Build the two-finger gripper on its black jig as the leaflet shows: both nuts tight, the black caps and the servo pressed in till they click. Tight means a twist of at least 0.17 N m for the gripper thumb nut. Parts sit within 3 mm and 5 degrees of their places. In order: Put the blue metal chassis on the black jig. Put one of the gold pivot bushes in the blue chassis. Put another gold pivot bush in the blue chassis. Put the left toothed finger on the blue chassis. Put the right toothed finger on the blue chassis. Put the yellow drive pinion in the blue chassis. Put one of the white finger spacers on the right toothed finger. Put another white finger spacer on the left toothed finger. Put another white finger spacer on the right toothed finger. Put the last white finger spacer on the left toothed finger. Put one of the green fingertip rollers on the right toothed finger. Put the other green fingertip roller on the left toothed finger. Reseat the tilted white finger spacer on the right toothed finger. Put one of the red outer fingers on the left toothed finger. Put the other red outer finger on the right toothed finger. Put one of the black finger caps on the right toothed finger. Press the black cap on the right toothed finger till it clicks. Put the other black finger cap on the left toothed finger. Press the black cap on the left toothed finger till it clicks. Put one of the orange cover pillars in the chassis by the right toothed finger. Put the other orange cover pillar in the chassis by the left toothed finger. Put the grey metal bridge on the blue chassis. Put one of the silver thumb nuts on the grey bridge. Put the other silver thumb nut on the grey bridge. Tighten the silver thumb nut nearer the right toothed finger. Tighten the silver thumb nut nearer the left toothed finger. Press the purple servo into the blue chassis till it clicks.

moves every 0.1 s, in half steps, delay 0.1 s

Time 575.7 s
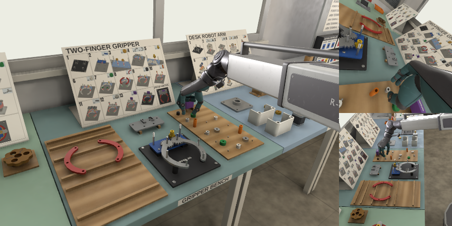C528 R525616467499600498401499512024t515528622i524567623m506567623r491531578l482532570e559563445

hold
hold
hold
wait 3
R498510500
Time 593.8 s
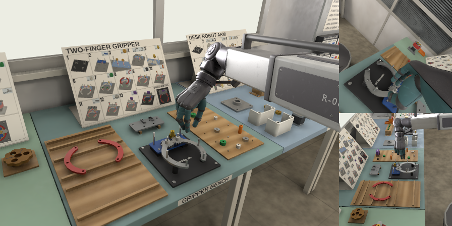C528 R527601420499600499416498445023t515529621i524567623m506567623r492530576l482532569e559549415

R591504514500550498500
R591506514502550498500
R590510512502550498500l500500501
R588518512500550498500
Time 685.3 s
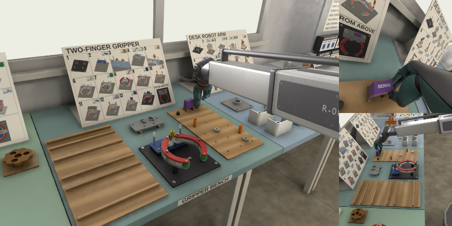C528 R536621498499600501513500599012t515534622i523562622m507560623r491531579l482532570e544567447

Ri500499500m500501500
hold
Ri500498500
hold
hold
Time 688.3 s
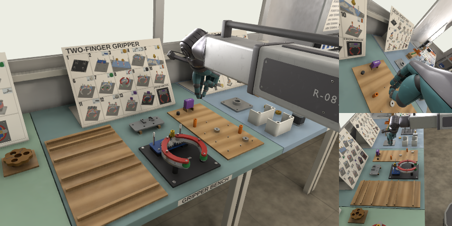C528 R532591451499600502557499582007t515536621i523557622m506559622r492529564l483531556e531540402

R491504402498520498500
R491506402498520498500
R489514405498520500500
R490524411498520500500
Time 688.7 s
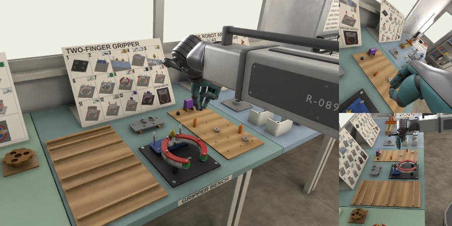C528 R530592429500600502569499573007t515536621i523557622m506559622r492529564l483531556e527541383

R493542428496518501500
R495556450496516501500
R497552476498512500500
R499540492498506500500
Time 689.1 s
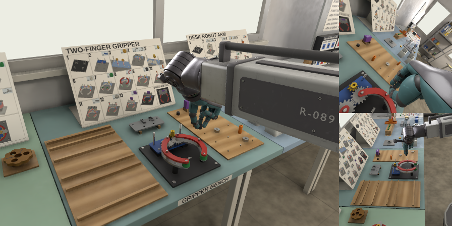C528 R528601415500600502578499563007t515536621i523557622m506559622r492529564l483531556e525549375

R500524498t499507498i500498500m500495498
R500508502498502500500t498505499i500499500m500496499
Rt498505498
hold
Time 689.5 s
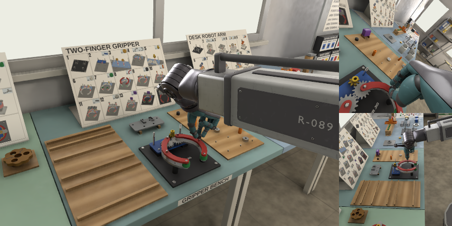C528 R528605415500600501579500561008t514536621i523557622m506559623r492529564l483531556e524551376

Rt500505498m500495498l501500501
hold
hold
hold
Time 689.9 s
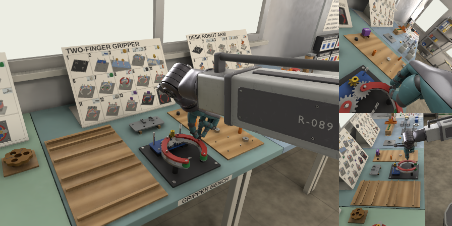C528 R528605415500600501579500561008t514535621i523557622m506559623r492529564l483531556e524551376

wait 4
R503502504502500498500
R503504506
R501506504
R500506502t501505498m500495497
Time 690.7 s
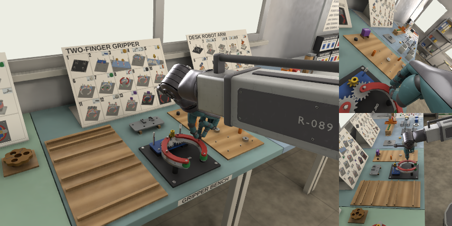C528 R529606415501600502579499561008t514535621i523557622m506559623r492529564l483531556e524552376

R500506502
R500508502
R500510502
R500508500
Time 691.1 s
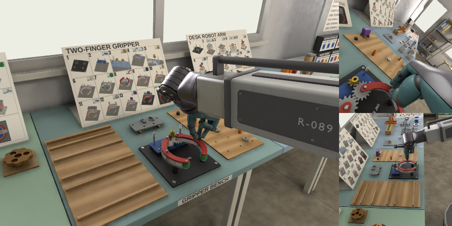C528 R528607415501600502579499561008t515535621i523557622m506559622r492529564l483531556e524554376

hold
hold
hold
Rt500503499m500498499r500500499l500500501
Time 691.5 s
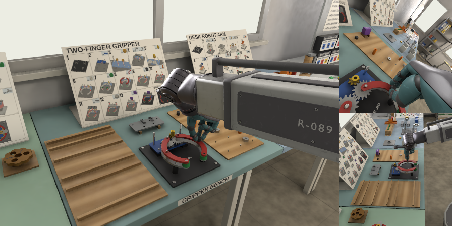C528 R528608415501600502579499561008t515535621i523557622m506559622r492529564l483531556e524554376

Rt500501500i500499500m500501500r500500499l499500500
R500498502t500499500i500501500r499500500l501500500
R500496502r499500500l501500500
R500494502t500499500i500502501m500501500r501500500
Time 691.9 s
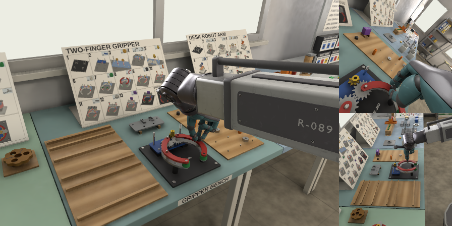C528 R528607415501600502579499561010t515534621i523558622m506560622r492529564l483531556e524553376

R502490502t500499500r501500500
R502484502t500495500i500505501m500505500l500500501
R503480504t500494500i500508501m500506500r499501505l500500506
R509486507r499501506l499500505
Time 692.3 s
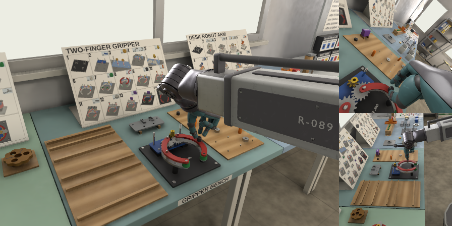C528 R529604415501600502579499561019t514530621i524563623m506565622r493529566l483531558e524551376

R515492510i500504500l499501507
R518498514t501499501r499500503l500500504
R518502514498500502500r499501503l500500506
R511506511r500501503l500501506
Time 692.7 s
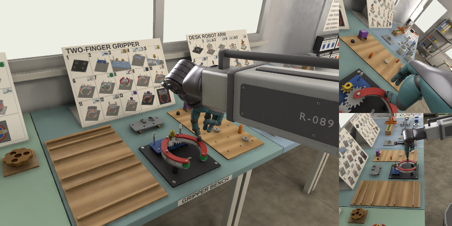C528 R532603417500600501579500561025t515527622i524567623m506567622r491530573l482531565e528550378

R507506505r500501503l500501506
R503504504r500501503l500501503
R500502502r500501503l500501502
hold
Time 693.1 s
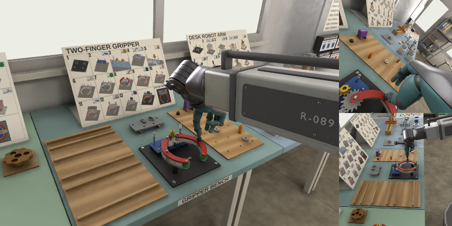C528 R533604418500600501579500561025t515527622i524567623m506567622r492531578l481532570e528550379

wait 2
R502504502
R502506502
R500506502
R500504502
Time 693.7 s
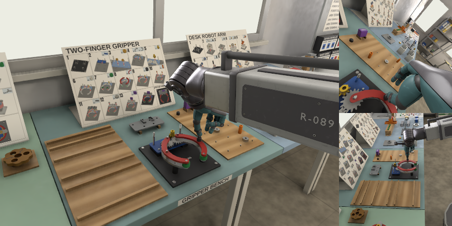C528 R533605418500600501579500561025t515527622i524567623m506567622r492532578l481533570e528551379

R500506502
R502506502
R503506504t499499500
R501508504t499498500
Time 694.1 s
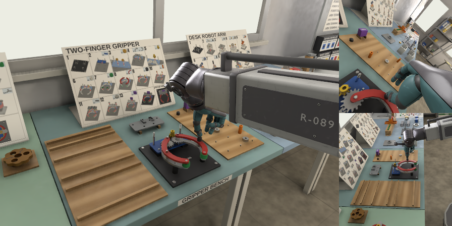C528 R533606418499600501579500561023t516529622i524567623m506567622r492532578l481533570e528552379

R500510502
R502510502t499497501
R503512504t498496502
Rt498495502
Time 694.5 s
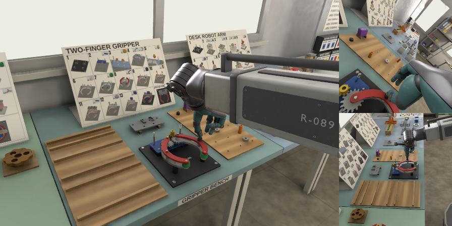C528 R533606418499600501579500561022t516530621i524567623m506567622r492532578l481533570e529552379

R503514504t498495502
R503516504
R500502502t498495502
R498502500
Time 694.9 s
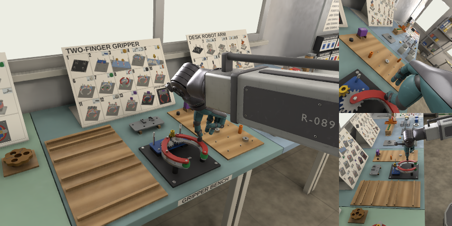C528 R534606419499600501579501561023t515529621i524567623m506567622r492532578l481533570e529552379

hold
R500504500t498495502
hold
Rt498494501
Rt498494501
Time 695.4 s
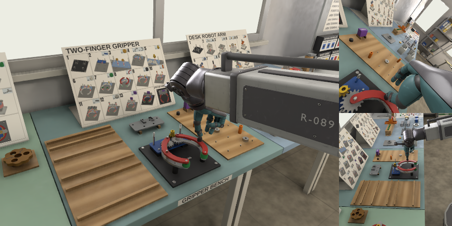C528 R533606419499600501579500561023t515529622i524567623m506567622r492532578l481533570e529552379

R500502502
R501494504500498500500t498494501
R501482506500492500500t499494501
R498474514500484500500t500499500
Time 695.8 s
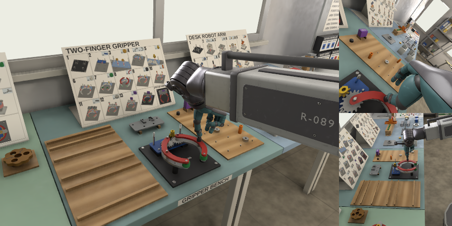C528 R533604419499600501577500563029t513523623i524567623m506567622r492532578l481533570e529550379

R492476531500470500500t501503499
R488486546500458500500t501504499
R485494554500452500500
R484498561502448500500
